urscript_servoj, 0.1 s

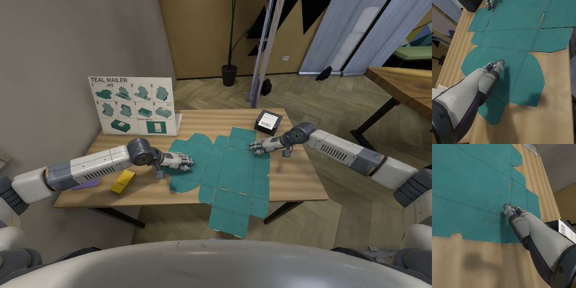R joints 51 56 -70 94 76 -53 -21, 520 -265 788, -9 -17 -98, 57 80 -19, 31, tips 55 104 74, 26 143 97, 1 156 99, -18 145 97, -40 123 85. L joints 48 59 -75 117 58 -56 8, 425 195 795, -13 17 -98, -62 76 21, 28, tips 55 -104 75, 27 -143 97, 8 -150 105, -17 -145 97, -40 -123 85. Torso joints 695. Base. Head 0 52. Camera 121 1 1400, 62 0 -79, 0 -100 0
servoj([0.8833, 0.9797, -1.2247, 1.6487, 1.3248, -0.9316, -0.3730]) # right
rq_move(173) # right
set_thumb([0.055, 0.104, 0.074]) # right
set_index([0.026, 0.143, 0.097]) # right
set_middle([0.001, 0.156, 0.099]) # right
set_ring([-0.018, 0.145, 0.097]) # right
set_little([-0.040, 0.123, 0.085]) # right
servoj([0.8315, 1.0244, -1.3051, 2.0361, 1.0058, -0.9787, 0.1414]) # left
rq_move(180) # left
set_thumb([0.055, -0.104, 0.075]) # left
set_index([0.027, -0.143, 0.097]) # left
set_middle([0.008, -0.150, 0.105]) # left
set_ring([-0.017, -0.145, 0.097]) # left
set_little([-0.040, -0.123, 0.085]) # left
set_torso([0.695])
set_base([0.000, 0.000, 0.0000])
set_head([0.0005, 0.9069])

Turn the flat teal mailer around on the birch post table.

servoj([0.8958, 0.9497, -1.2470, 1.6081, 1.3242, -0.9930, -0.3802]) # right
rq_move(213) # right
set_index([0.027, 0.144, 0.097]) # right
set_middle([0.010, 0.133, 0.120]) # right
set_little([-0.040, 0.122, 0.085]) # right
servoj([0.8451, 0.9986, -1.3129, 2.0080, 1.0134, -1.0272, 0.1496]) # left
rq_move(184) # left
set_index([0.027, -0.144, 0.097]) # left
set_middle([-0.001, -0.147, 0.109]) # left
set_ring([-0.018, -0.145, 0.097]) # left
set_little([-0.040, -0.123, 0.086]) # left
set_base([0.000, 0.000, 0.0001])
